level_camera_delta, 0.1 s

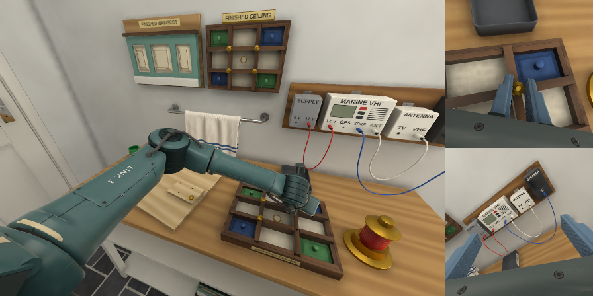R 520 92 51, 31 7 95, 86 40 -31, 110. L 253 430 373, 42 77 48, 75 0 -66, 18. Base. Head 21 30. Camera 500, 0 50 87, 100 0 0

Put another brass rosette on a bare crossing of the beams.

L500504500500500500482 B500500500
